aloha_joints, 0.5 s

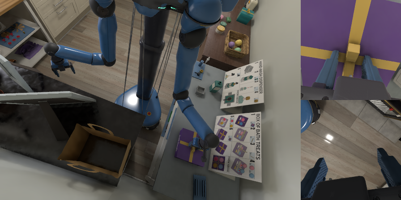R joints 60 -2 118 0 -113 -103, 250 -510 129, 3 -5 -100, 68 -73 6, 94. L joints 42 14 91 0 -105 139, 407 510 87, 0 -1 -100, -2 100 -1, 44. Torso joints 703. Base. Camera 651 167 1003, -44 -4 -90, -33 94 12
[0.737, 0.244, 1.588, 0.007, -1.831, 2.428, 0.47, 1.049, -0.030, 2.061, 0.003, -1.971, -1.800, 1.00, 0.703, 0.000, 0.000, 0.000]

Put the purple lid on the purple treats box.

[0.736, 0.248, 1.674, 0.007, -1.908, 2.429, 0.47, 1.050, -0.030, 2.060, 0.004, -1.970, -1.800, 1.00, 0.703, 0.000, 0.000, 0.000]
